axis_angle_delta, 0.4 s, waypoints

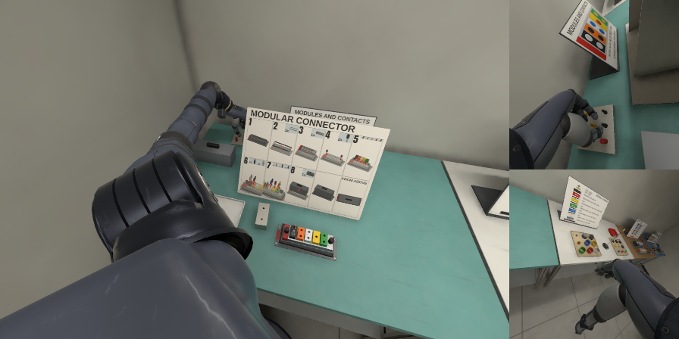R 408 -364 337, 0 0 -100, 100 0 0, 96, tips 15 -12 123, 21 106 124, 4 106 125, -13 107 122, -28 104 102. L 418 700 64, 0 0 -100, -96 27 0, 5, tips 15 -32 124, 15 -62 126, 6 -43 74, -10 -40 66, -21 -39 59. Base. Head 59 49. Camera 90 67 646, 34 56 -75, 85 -52 0

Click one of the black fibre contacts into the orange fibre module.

right position: 0.0 0.0 0.0
left position: 0.1 0.0 -2.6; rotation: 0.99 -0.12 -0.04 0.1; gripper: 0.5; thumb: 0.0 0.0 0.0; index: 0.0 0.0 0.0; middle: 0.0 0.0 0.0; ring: 0.0 0.0 -0.1; little: 0.0 0.0 0.0
base: 0.0 0.0 0.0
